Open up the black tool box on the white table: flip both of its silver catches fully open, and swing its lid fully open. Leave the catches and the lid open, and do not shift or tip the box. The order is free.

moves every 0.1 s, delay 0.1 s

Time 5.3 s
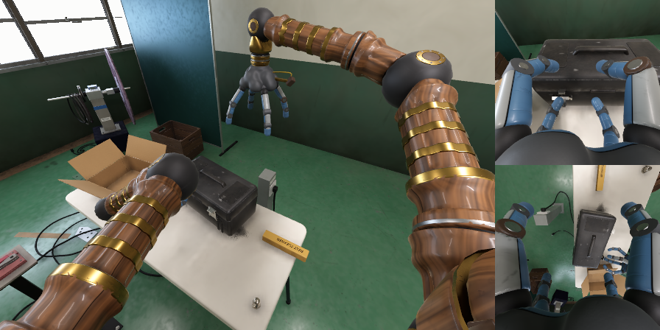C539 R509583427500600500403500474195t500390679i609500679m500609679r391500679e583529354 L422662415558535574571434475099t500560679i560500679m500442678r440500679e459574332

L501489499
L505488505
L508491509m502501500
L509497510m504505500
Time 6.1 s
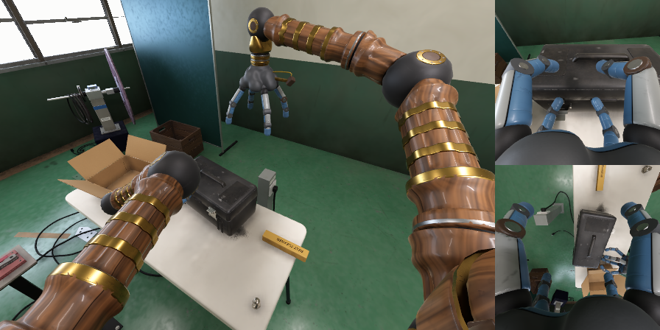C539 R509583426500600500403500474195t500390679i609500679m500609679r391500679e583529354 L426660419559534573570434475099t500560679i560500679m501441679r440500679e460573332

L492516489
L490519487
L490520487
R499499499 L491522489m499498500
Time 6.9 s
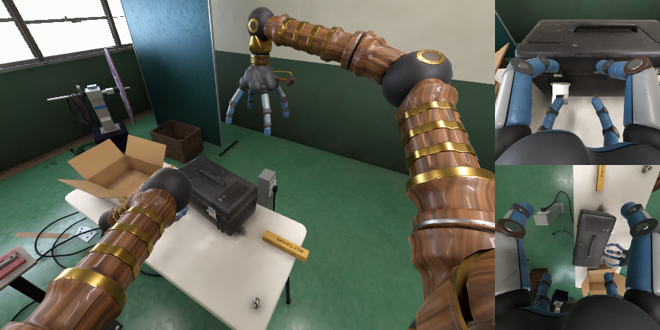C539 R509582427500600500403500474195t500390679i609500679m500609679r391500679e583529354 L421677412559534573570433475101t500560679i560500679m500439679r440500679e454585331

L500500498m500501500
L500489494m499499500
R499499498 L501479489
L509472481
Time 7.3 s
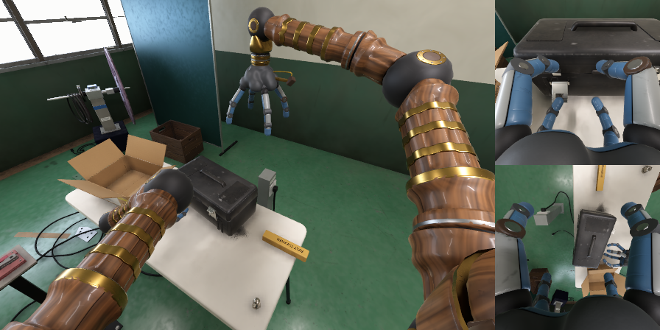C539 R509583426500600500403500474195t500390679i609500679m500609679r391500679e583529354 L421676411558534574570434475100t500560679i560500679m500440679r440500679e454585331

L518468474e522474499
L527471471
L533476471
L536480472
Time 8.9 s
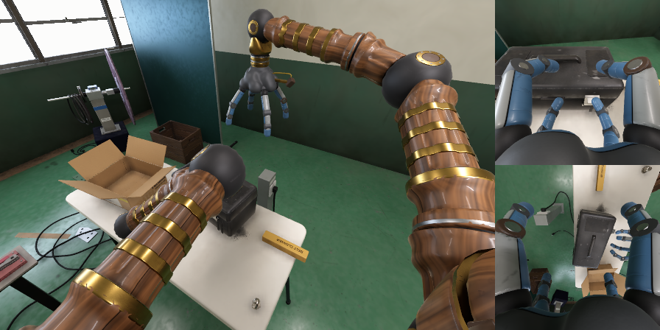C539 R509583427500600500403500474195t500390679i609500679m500609679r391500679e583529354 L452657395559534573570433475100t500560679i560500679m500440679r440500679e485563324

L501513501
L496509495
L494505491
L493503490r495495501
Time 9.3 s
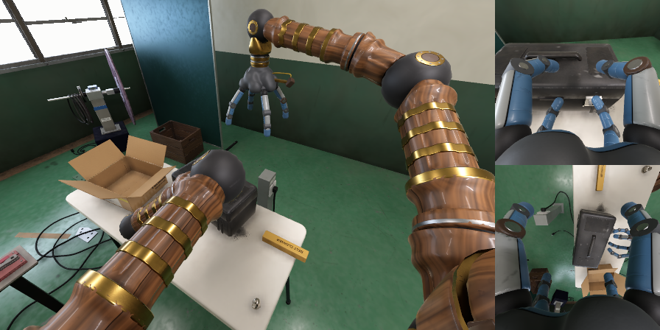C539 R509583427500600500403500474195t500390679i609500679m500609679r391500679e583529354 L452661396559534573570433475100t500560679i560500679m500440679r444504678e485566324

L493503490r494495501e494505503
L493503491r493495501e494505503
L493502492r493495501e494505503
L496495495r493496501
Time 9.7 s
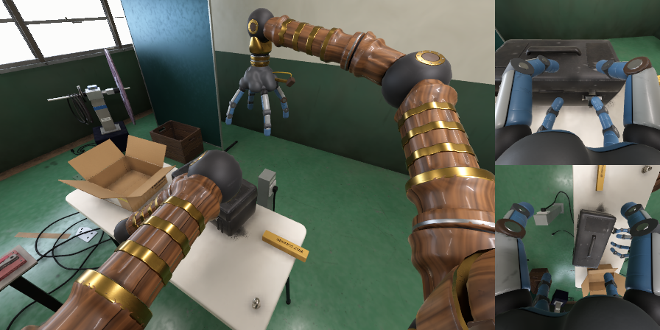C539 R509583427500600500403500474195t500390679i609500679m500609679r391500679e583529354 L450662392559534573570433475100t500560679i560500679m500440679r442501679e484567325

L500488499
L504488504r499500500
L508491509r503502499
L509498511r503503499
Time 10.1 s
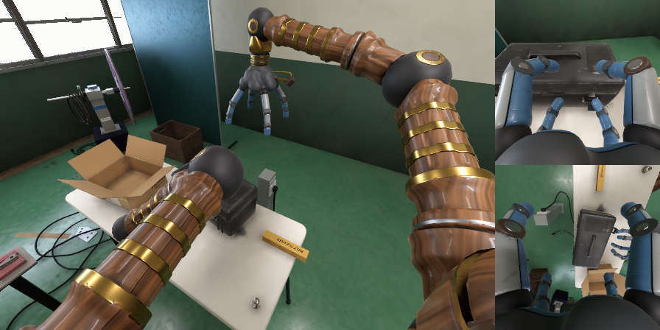C539 R509583427500600500403500474195t500390679i609500679m500609679r391500679e583529354 L450658393559535573570434475100t500560679i560500679m500440679r437497679e484564324

L508504509
L503508504r501501500
L499510498
L494512492
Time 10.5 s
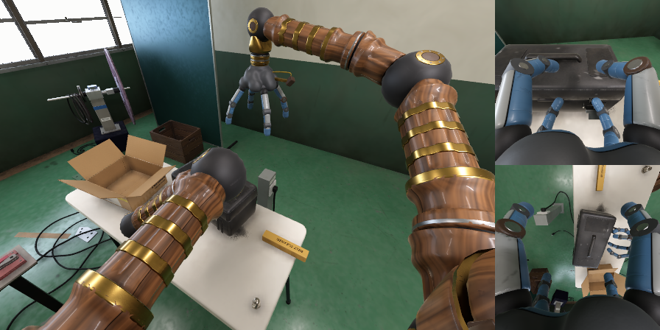C539 R509583427500600500403500474195t500390679i609500679m500609679r391500679e582529354 L453660397559534573570433475100t500560679i560500679m500440679r441501678e486565324

L492515489e491514504
L490518487r497496501e488516505
L489519487r497497501
L491521489
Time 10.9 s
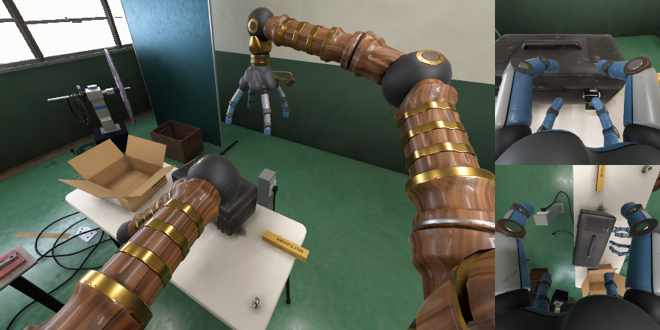C539 R509583427500600500403500474195t500390679i609500679m500609679r391500679e583529354 L449667392559535573570433475100t500560679i560500679m500440679r441500679e483570325

L495523492
L498521497
L500516500r499500500
L500509500
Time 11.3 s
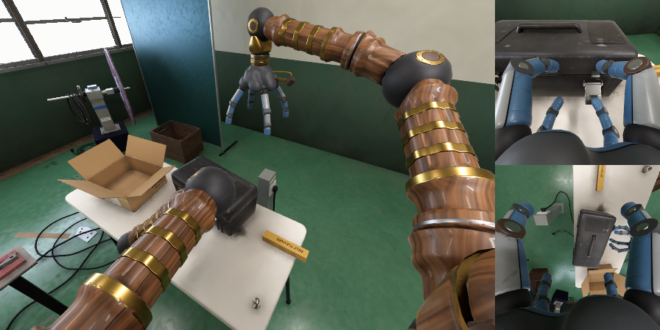C539 R509582427500600500403500474195t500390679i609500679m500609679r391500679e583529354 L448677390559534573570433475100t500560679i560500679m500440679r440499679e480579326

Lt500497500i497500500m500502500r503501500
L497497497502500499500t500492500i491500500m500508500r509500500
L494493496504500497500t500488500i488500500m500512500r512500500
L488492498506500495500t500488500i487500500m500512500r512500500
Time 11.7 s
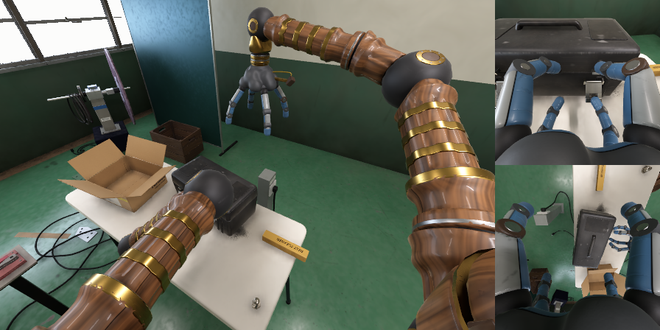C539 R509583427500600500403500474195t500390679i609500679m500609679r391500679e582529354 L447678390559532574569433474090t500554679i554500679m500445679r445500679e479581326

L484493502507500494500t500488500i487500500m500512500r512500500e473509508
L483495505507500494500t500488500i487500500m500512500r513500500
L484497508508500494500t500488500i487500500m500512500r513500500
L485500511508500494500t500488500i487500500m500512500r513500500
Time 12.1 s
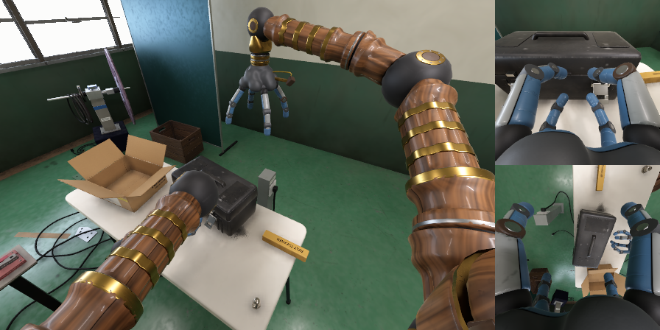C539 R509582427500600500403500474195t500390679i609500679m500609679r391500679e583529354 L441675392561519577564431467059t500538679i538500679m500460679r461500679e470584328

L486501512508500494500t500488500i488500500m500512500r513500500
L488502513508500494500t500495500i493500499m500507500r506500499
L490504514507500494500t500496500i496500499m500506500r505500499
L495504511506500495500t500498499i495500498m500503498r504500498
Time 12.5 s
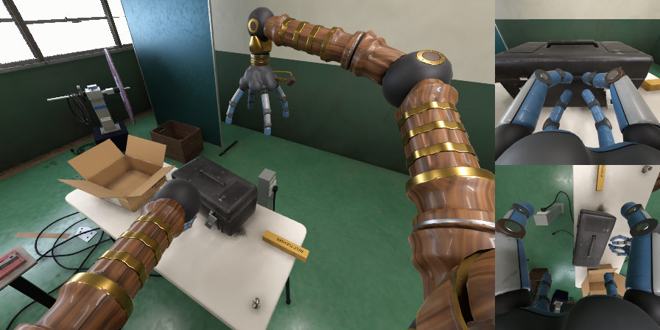C539 R509582426500600500403500474195t500390679i609500679m500609679r391500679e583529354 L435675398563504578557430458035t500527679i526500679m500472679r473500679e458591330

L499504507504499496500t500494497i491500496m500508496r509500496e492516497
L500501503502499498500t500499499i498500499m500502499r501500499
Lt500497499i496500498m500505498r504500498
L499499499t500495498i493500497m500508497r507500497
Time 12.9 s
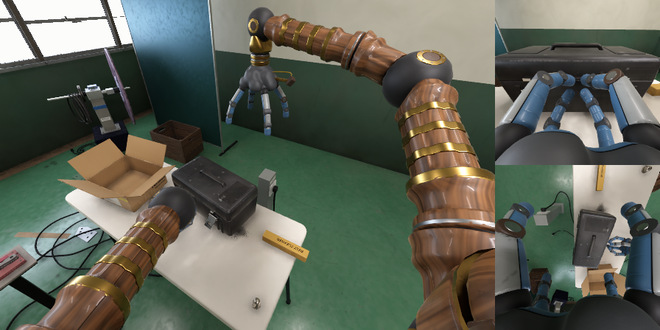C539 R509583426500600500403500474195t500390679i609500679m500609679r391500679e583529354 L435677401563497578554429454026t500523677i520500677m500477677r478500677e454597329

Lt500493496i491500495m500511495r510500495
L500500500t500504502i507500503m500495503r494500503
L506502507t500507504r491500505e505508497
L511503513e512513494
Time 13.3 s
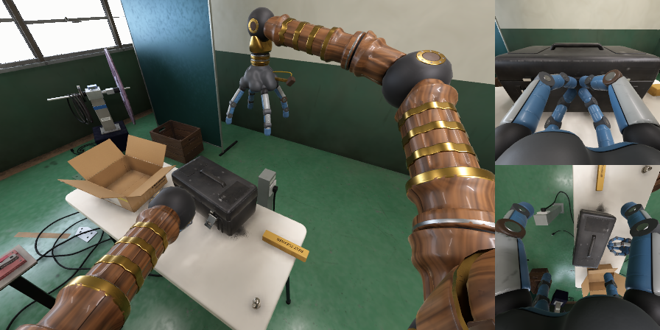C539 R509583426500600500403500474195t500390679i609500679m500609679r391500679e583529354 L435677402562497578554429455020t500521677i519500676m500481676r481500676e454597329

L511501512e511510495
L507498508e509507496
L504494504e508505497
L503491502e508502498
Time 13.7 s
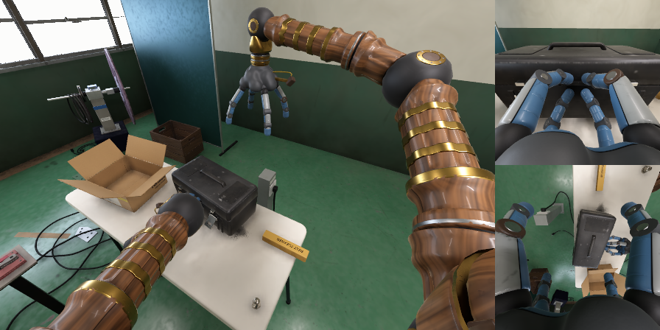C539 R509583426500600500403500474195t500390679i609500679m500609679r391500679e583529354 L439677407563498578554429455029t500525679i525500678m500476678r476500678e459601327

L502485501m500499501e512501497
L502478501r498501501e515498497
L503470502m501500501e514488500
L505463504e512478503
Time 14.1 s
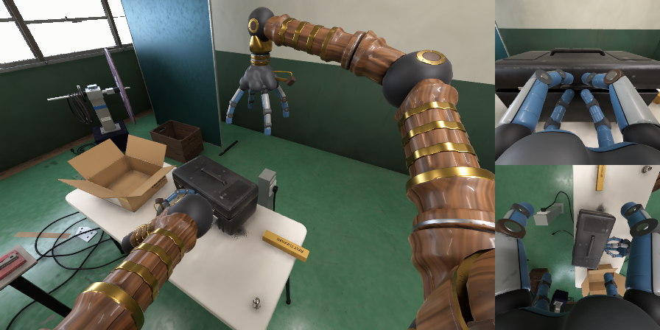C539 R509582426500600500403500475195t500390679i609500679m500609679r391500679e583529354 L440671407562498578554429455030t500525679i525500678m499475679r475499679e466600326

L507457508500500500500m502500500
L510455511499500501500m502500500r500502500
L513456515498500502500m502500500
L516459518498501502500
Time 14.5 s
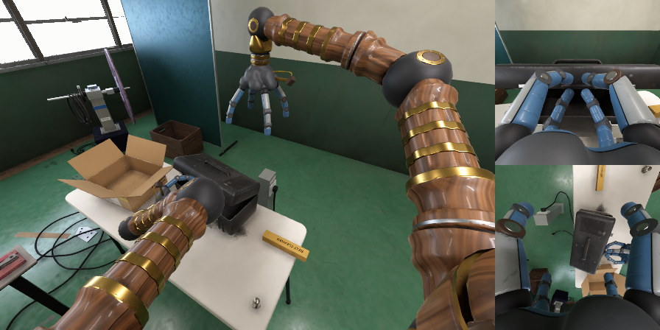C539 R509582427500600500403500474195t500390679i609500679m500609679r391500679e583529354 L443653411562501579556429457029t500525679i525500678m500476679r475500679e473588327

L518462520497501502500m501499501e515468498
L518467522497500502500m500498501r499500501e512472498
L518476521498500502500r498499502e510480497
L516485518498500502500t500497500i498500500m499501501r501499501
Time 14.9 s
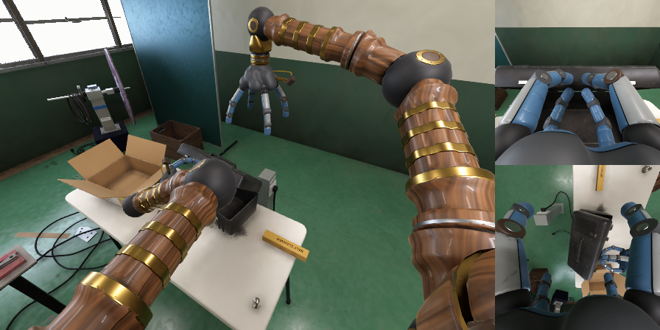C539 R509582427500600500403500474195t500390679i609500679m500609679r391500679e583529354 L450638421562507578558429460029t500525679i525500678m501477678r476501679e481573326

L514489516498500502500t500495500i496500500m499500500r506499500
L511491514t500495500r501499499
L508490511498500502500i496500500
L508490509496499503500t500498499i499500500m500502499r504501499
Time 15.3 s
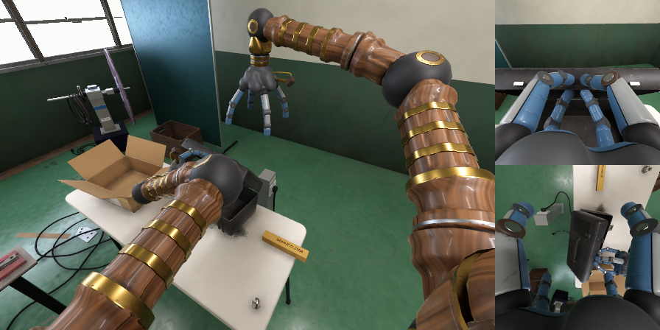C539 R509583426500600500403500474195t500390679i609500679m500609679r391500679e583529354 L456634428562511577560430462025t500521679i522500679m500476679r477499679e484570324

L511487512494499505500t500496498i496500498m500507497r509501497
L515484517492500507500t500494496i492500495m500511495r513501494
L520483523489500509500t500494496i491500494m501512494r514501493
L522483527488500510500i493500496e509484494
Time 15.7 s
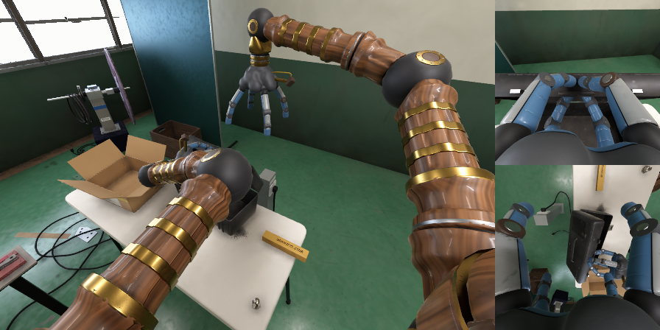C539 R509583426500600500403500474195t500390679i609500679m500609679r391500679e583529354 L462630435561524575566431469016t500515676i517501676m499480677r481499678e489564322

L524485529487500511500i495498498m501508496e504488497
L524488530487499511500i497498499e500491499
L522491528488499510500
L520494525489499509500i497497499
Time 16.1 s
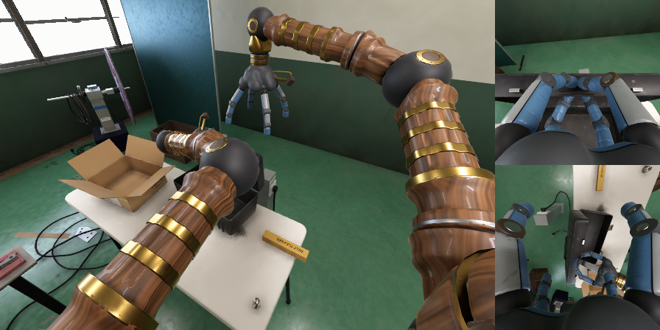C539 R508582426500600500403500474195t500390679i609500679m500609679r391500679e582529354 L473625449555548568576438482012t500514675i514502675m499482677r483499677e492557320

L516496520492499508500t500499500i497498498
L511497514494499506500
L506497508496499504500
L503497504498499502500
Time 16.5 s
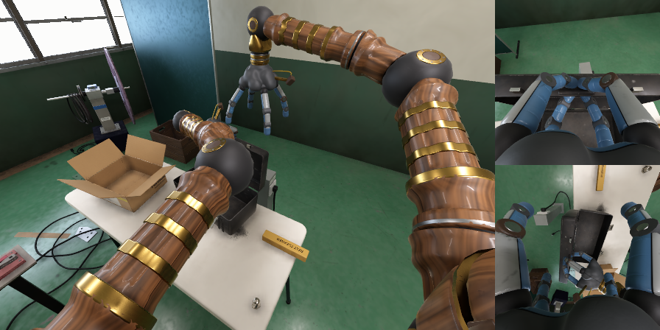C539 R508582426500600500403500474195t500390679i609500679m500609679r391500679e582529353 L480626458549562561582444490011t500513675i514501674m499482676r483499677e489559321

hold
hold
hold
L504499505498500501500
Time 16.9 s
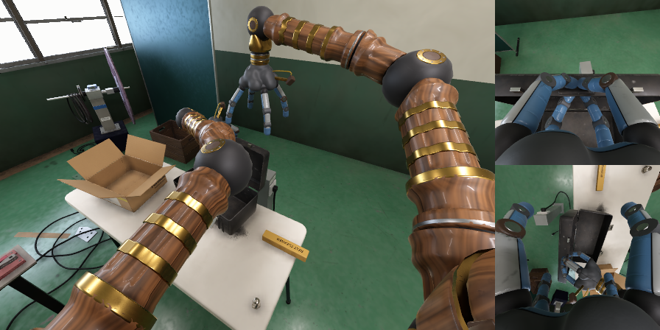C539 R508582426500600500403500474195t500390679i609500679m500609679r391500679e582529353 L480626459548563560583445491011t500513675i513501674m499482677r483499677e488559322

L510501511497500503500
L508501509497500503500
L505501505498500502500r508501496
L502499501t500504501i502499501m501502499r503501498
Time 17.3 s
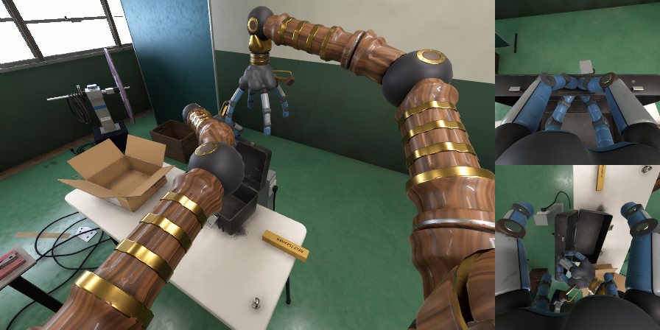C539 R508582426500600500403500474195t500390679i609500679m500609679r391500679e582529353 L484627463546568557585448493011t500513675i513501674m499483676r484499677e485562323

L499498498t500512503i511499503m501493501r493501500
Lt500516504i516499505m501487503r486501502
Lt500513503i514500504m501487503r486501502
Li508500502m500492502
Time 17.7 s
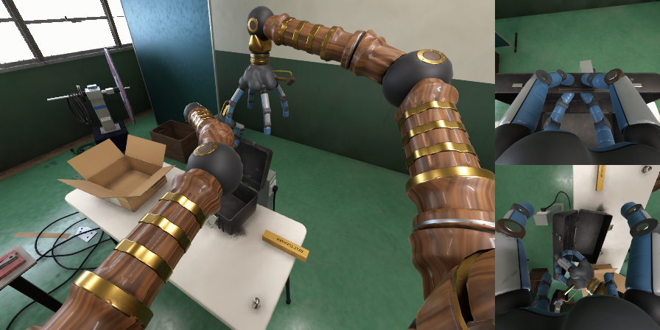C539 R508582426500600500403500474195t500390679i609500679m500609679r391500679e582529354 L484627464546568557585448493033t500527679i525500678m500474678r475499678e484562324

Lt500502500m500497500r496501501
Lr499500500
L498499497t500502500i502500500m500498500r499500500
L494495490t500508500i508500500m500493500r493500500
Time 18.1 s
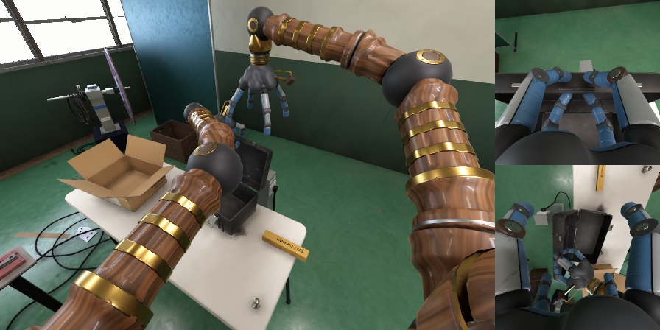C539 R508582426500600500403500474195t500390679i609500679m500609679r391500679e582529354 L484627464546568557585448493042t500531679i530500679m500469679r469500679e484563324

L487491483t500513500i513500500m500488500r488500500e504491498
L481486475t500511500i512500500m500488500r488500500e508484495
L477483470m500492500
L475481468
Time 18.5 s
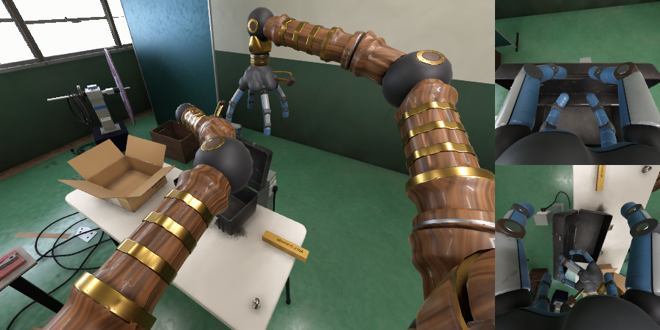C539 R508583426500600500403500474195t500390679i609500679m500609679r391500679e582529354 L478624456546567558585448493066t500544679i543500679m500457679r457500679e489558321

L474480469
L475478470
L476479471e501484496
L481481476e498485498
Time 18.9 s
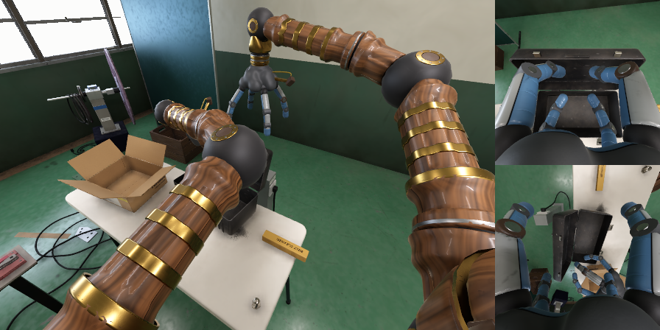C539 R508583426500600500403500474195t500390679i609500679m500609679r391500679e582529354 L467615443546567558585448493069t500544679i545500679m500455679r455500679e494550317

L487486482
L493492490
hold
hold
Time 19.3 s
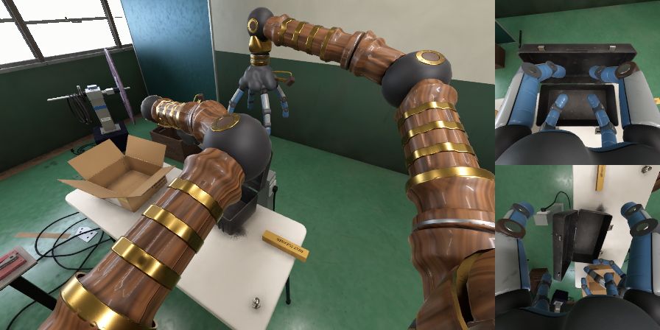C539 R508582426500600500403500474195t500390679i609500679m500609679r391500679e582529354 L463610437546568558585448493069t500544679i545500679m500455679r455500679e496544316

hold
hold
hold
L499498498
L498498498
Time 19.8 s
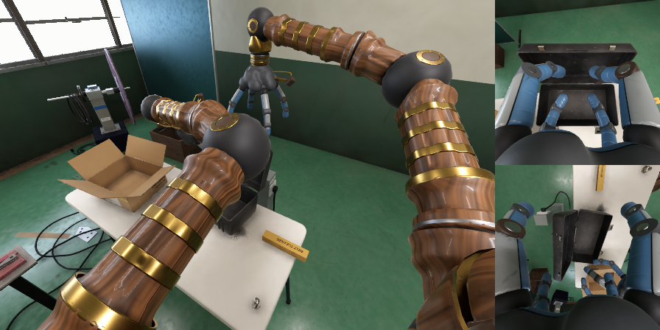C539 R508583426500600500403500474195t500390679i609500679m500609679r391500679e582529354 L463610437546568557585448493069t500544679i545500679m500455679r455500679e495544316

hold
L499499498
hold
hold
